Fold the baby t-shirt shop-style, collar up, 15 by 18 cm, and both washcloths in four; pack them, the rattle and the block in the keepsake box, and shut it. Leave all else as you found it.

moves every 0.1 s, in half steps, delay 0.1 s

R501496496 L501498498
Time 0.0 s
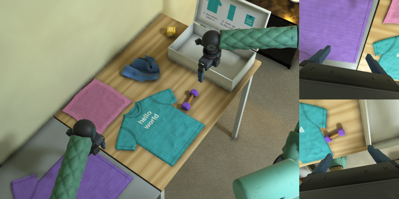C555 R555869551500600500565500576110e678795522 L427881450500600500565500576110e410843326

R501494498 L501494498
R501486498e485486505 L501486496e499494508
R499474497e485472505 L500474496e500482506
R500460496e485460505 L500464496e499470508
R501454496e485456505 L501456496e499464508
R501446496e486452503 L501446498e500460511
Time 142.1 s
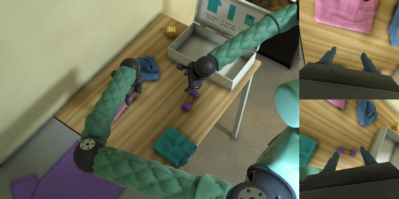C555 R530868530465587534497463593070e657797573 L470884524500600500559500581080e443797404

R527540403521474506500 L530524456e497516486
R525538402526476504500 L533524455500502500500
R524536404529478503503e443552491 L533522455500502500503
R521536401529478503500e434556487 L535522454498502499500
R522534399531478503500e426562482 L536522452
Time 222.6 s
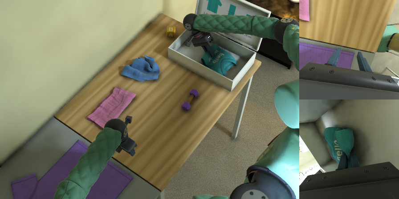C555 R568908612550578462438563547008e641820567 L464879457512598513580499440051e429777335

hold
hold
R501494496
R504486495
R509476493502500501500
R514460491503500503500
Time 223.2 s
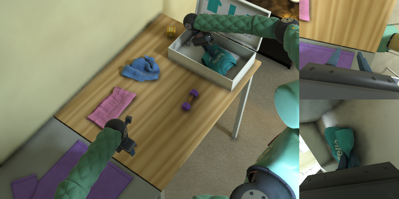C555 R569907612550578463438562548008e643819567 L464879457512598513580498440051e429777335

R520446486502500505500
R525436484504500506500
R527434480504500506500e538470508
R528434479504500506500
R526434478506500507500
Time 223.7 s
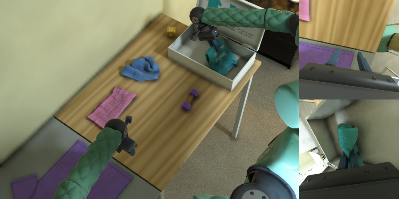C555 R575892608546582466434557550008e659811569 L464879457512598513580499440051e429777335

R527438476505500508500
R528436477505500508500
R529438475505502508500
R530436473505502508500
R532438474506500507500
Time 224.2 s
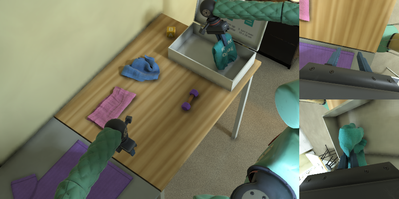C555 R582876602539587471431549553008e676803568 L464879457512598513580498440051e429777335

R532436474506500507500
R529436475504500506500
R529438475504500506500
R529438475503500508500
R532442472503500508500e540470490
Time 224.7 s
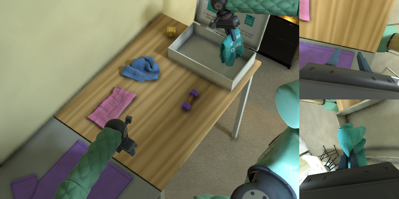C555 R590860596533591475427541555008e691795565 L464879457512598513580498440051e429777335

R541454467504500506500e544470487
R547468462504500506500
R553482456502500505500
R556488455503500503500
R556492455
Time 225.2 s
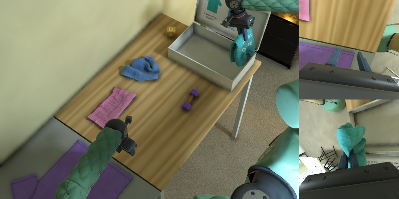C555 R603854587529593479425536556008e707786559 L464879457512598513580499440051e429777335

R553496456501500503500
R550506459
R544516465498502499500
R532532474
R517540485497500497500
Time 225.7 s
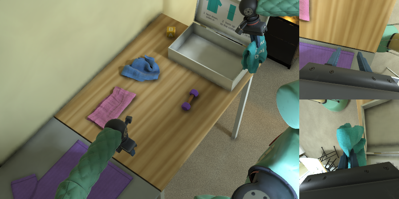C555 R615857578528593479426536557008e718781553 L464879457512598513580499440051e429777335

R507534492
R502522494
R501506496
hold
hold
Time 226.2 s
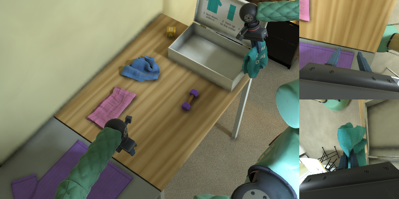C555 R616863577530593478426537556008e718782553 L464879457512598513580498440051e429777335

hold
hold
hold
hold
hold
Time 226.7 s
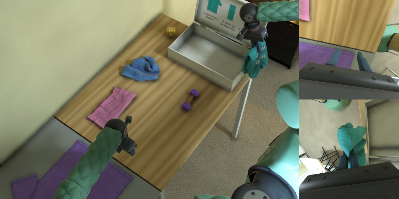C555 R616863577530593478426537556008e718782553 L464879457512598513580498440051e429777335

hold
hold
hold
hold
hold
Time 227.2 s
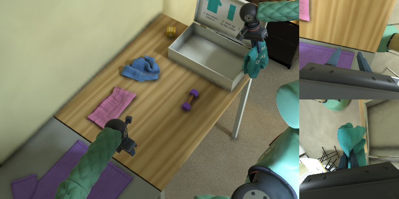C555 R616863577530593478426537556008e718782553 L464879457512598513580498440051e429777335

hold
hold
hold
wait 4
R499502497501500498500
R498510499499500497500
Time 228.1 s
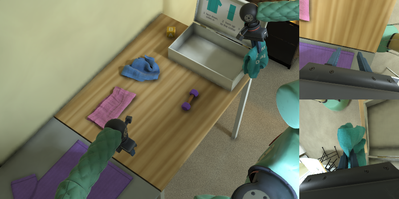C555 R616863577530593478426537556008e717782553 L464879457512598513580498440051e429777335

R495522502497500497500
R489532506497500497500
R481532510496500494500
R475528516497500492500
R469520520496500494500
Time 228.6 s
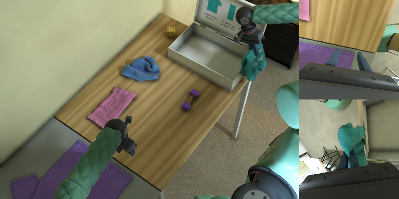C555 R613871579534591475428542555008e710788557 L464879457512598513580498440051e429777335

R468514522496500494500e442530527
R467512524496500494500
R465510525496500494500
R465514523496500494500
R468514522496500494500
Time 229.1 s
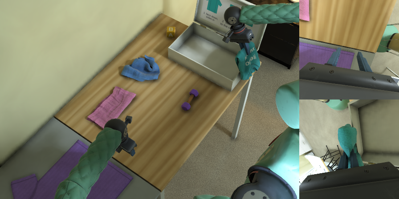C555 R604875586538587471430548553008e698795562 L464879457512598513580498440051e429777335

R465514523498500495500
R465514523498500495500
R467516524496498494500
R468516522496498494500
R468516522498500495500
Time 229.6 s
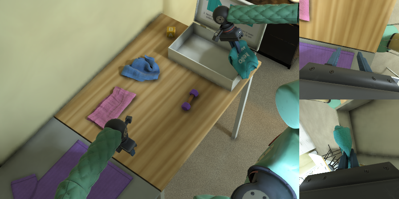C555 R595881593543584467433554550008e684802566 L464879457512598513580498440051e429777335

R468518522498500495500
R470520521498500495500
R474520518
R480514514499500497500
R488506508
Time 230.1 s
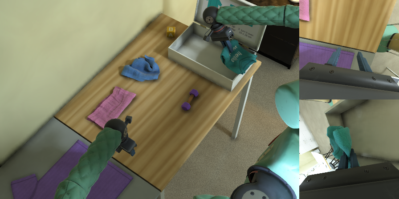C555 R587886599546581465435558549008e673807568 L464879457512598513580498440051e429777335

R493502502
hold
R501496496
hold
hold
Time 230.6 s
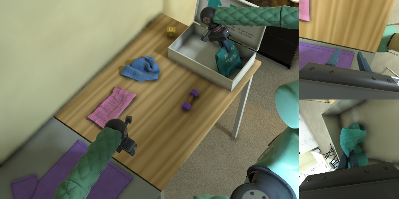C555 R586887600547581465435559549008e672807568 L464879457512598513580499440051e429777335

hold
hold
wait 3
R496500499
R492504503
R484512507
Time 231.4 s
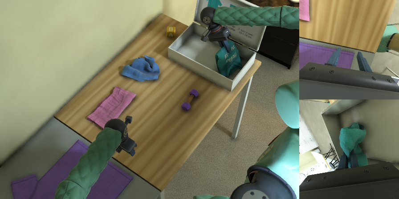C555 R585888600547581465435559549008e671808568 L464879457512598513580499440051e429777335

R480518512499500497500
R476522512
R475524514
R476526512499500497500e439518502
R479528511
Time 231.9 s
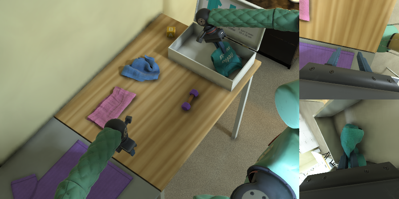C555 R580894604548580464436560548008e661812568 L464879457512598513580498440051e429777335

R479526511499500497500
R480526512499500497500
R479528511499500497500
R480528512
R483528511
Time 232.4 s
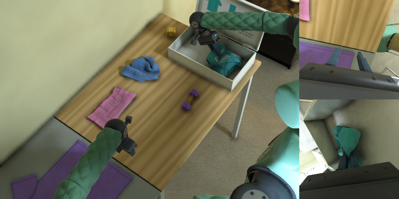C555 R574903607550578462438563547008e650817568 L464879457512598513580498440051e429777335

R484526509
R487520506
R492510503
R497502501500500500500
hold
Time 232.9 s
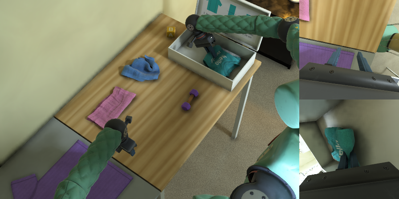C555 R571908610550578462438563547008e645820567 L464879457512598513580498440051e429777335

hold
hold
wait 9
R501496498500500500506
hold
hold
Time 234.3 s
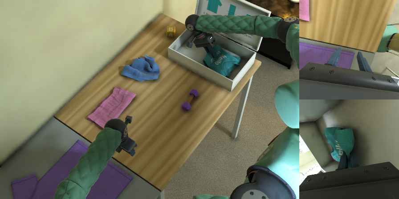C555 R571908610550578462438563547014e644820567 L464879457512598513580498440051e429777335

hold
R501496496500500500508
hold
hold
hold
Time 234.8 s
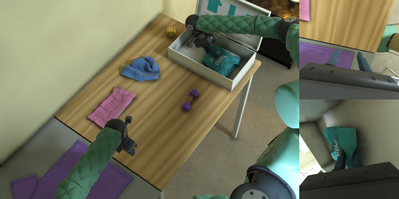C555 R571908610550578462438563547022e644820567 L464879457512598513580498440051e429777335

R499496497
R496494500
R490492505502500501500
R486488509
R480486512501500503503
R475482514503500503500
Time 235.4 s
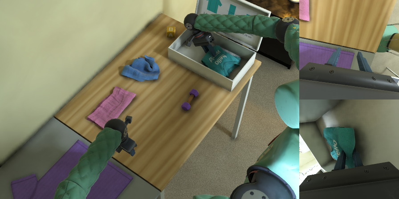C555 R568907612549578462438562548025e641819567 L464879457512598513580498440051e429777335

R474482518506500507500
R471480519508500507500
R471476519509500510510
R479466511511498515500e497486503
R492456503515498521514e533474509
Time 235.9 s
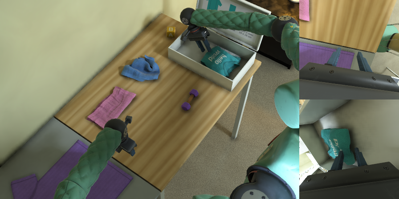C555 R561902617543585468433553551035e640817568 L464880457512598513580498440051e429777335

R502442494520500527500
R506436490521500528516
R512436485521500528500
R514436480521500528520
R528434468520500527500
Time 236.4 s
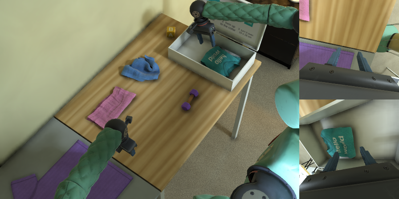C555 R563887615521597486423525558085e664807569 L464879457512598513580499440051e429777335

R541436456518500526515
R550446449515500523500
R550456449512500520505
R539472460508500514500
R525484473505500508500
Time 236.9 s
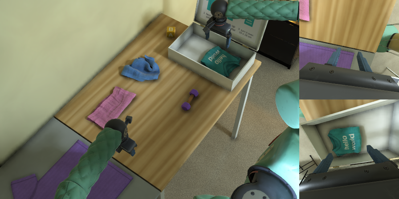C555 R574875604502600499420502560105e692798564 L464879456512598513580499440051e429777335

R512494485
hold
hold
hold
hold
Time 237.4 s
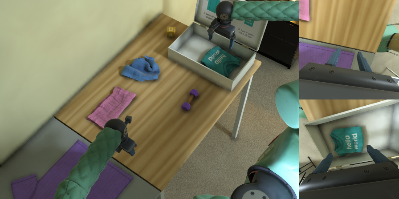C555 R575875602500600500420500560105e695797563 L464880457512598513580498440051e429777335

R501494496
R501494496
hold
hold
hold
R494500489
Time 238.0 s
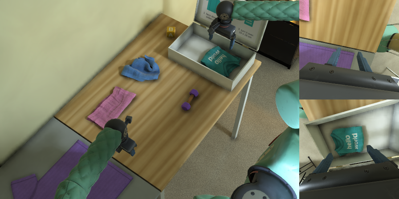C555 R575874602500600500420500560105e695796563 L464879457512598513580498440051e429777335

R487506478499500502495
R474516462497500503500e474518507
R466526450494502504491e467522508
R460540444492500505500e462528509
R463552447492500505500
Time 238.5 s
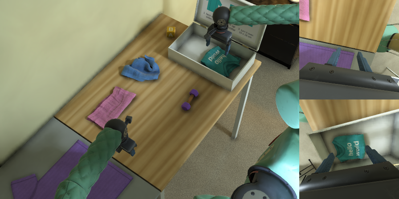C555 R568881593497600496420500560096e691800564 L464879457512598513580498440051e429777335

R470556461494500504500
R477558470
R487558478499500502500
R491556484
R495554490
